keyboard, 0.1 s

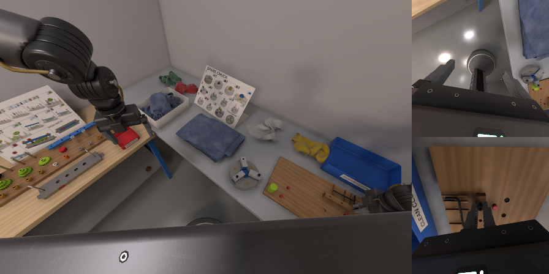R 696 700 112, 0 100 0, -39 0 -92, 12. L -259 390 293, 0 100 0, 96 0 28, 110. Base. Camera 760, 0 80 60, 100 0 0

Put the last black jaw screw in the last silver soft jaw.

R> x12
